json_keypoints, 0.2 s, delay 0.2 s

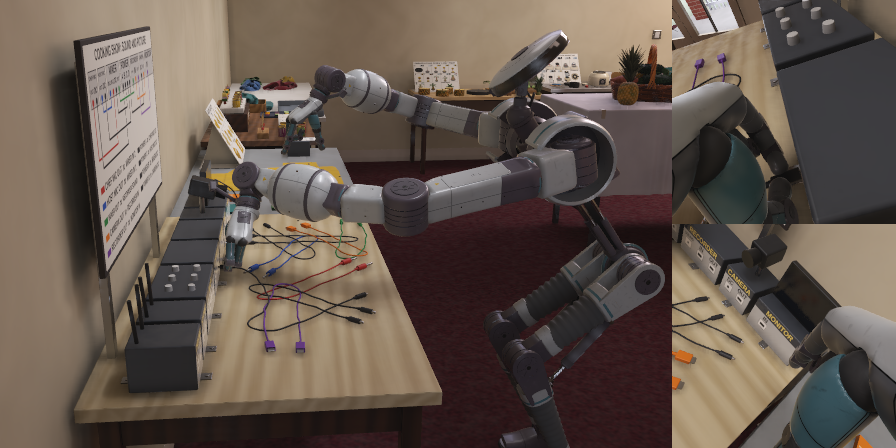R 781 -379 233, 0 -1 -100, 93 38 0, 83, tips 21 -14 152, 22 125 154, 8 54 93. L 1006 219 32, 26 3 -96, 11 -99 0, 0, tips 23 -43 132, 27 -68 136, 9 -56 79. Base. Camera 875 1960 702, -8 -95 -30, -100 9 0
{"right": {"points": [781.2, -377.7, 353.0, 733.6, -398.0, 233.1, 829.3, -359.3, 233.0], "thumb": [21.4, -13.8, 151.8], "index": [21.9, 125.4, 154.1], "middle": [8.4, 54.2, 93.1]}, "left": {"points": [974.3, 215.4, 148.1, 1006.8, 208.6, 32.4, 1004.6, 228.5, 32.3], "thumb": [23.1, -43.3, 132.4], "index": [27.5, -68.2, 135.9], "middle": [8.8, -55.6, 78.6]}, "base": [0.0, 0.0, 0.000]}

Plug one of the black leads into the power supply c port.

{"right": {"points": [782.5, -377.7, 352.1, 734.8, -398.0, 232.2, 830.4, -359.2, 232.0], "thumb": [21.2, -13.5, 151.9], "index": [21.8, 129.5, 152.5], "middle": [8.4, 54.5, 92.6]}, "left": {"points": [981.1, 216.5, 147.2, 1013.5, 209.9, 31.4, 1011.2, 229.8, 31.4], "thumb": [28.0, -61.9, 122.6], "index": [30.6, -51.0, 124.6], "middle": [8.8, -55.6, 77.8]}, "base": [0.1, 0.1, 0.000]}
